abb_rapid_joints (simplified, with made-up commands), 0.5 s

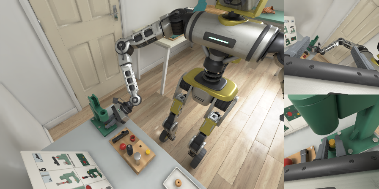R joints 60 42 -114 91 -12 -66 -56, 524 -275 50, 83 -25 -49, -28 -96 1, 18. L joints 31 37 25 118 -61 89 2, 359 226 529, 25 -97 -7, -88 -25 41, 110. Torso joints 459. Camera 684 157 700, -50 -50 -71, -70 71 -1
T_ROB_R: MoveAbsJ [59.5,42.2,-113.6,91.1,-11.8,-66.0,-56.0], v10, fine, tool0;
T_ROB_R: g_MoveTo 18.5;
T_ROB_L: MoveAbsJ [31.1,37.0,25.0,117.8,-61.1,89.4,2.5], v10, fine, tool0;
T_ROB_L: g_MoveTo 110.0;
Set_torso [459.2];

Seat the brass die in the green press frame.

T_ROB_R: MoveAbsJ [59.5,42.1,-113.6,90.9,-11.8,-65.9,-56.0], v10, fine, tool0;
T_ROB_R: g_MoveTo 35.5;
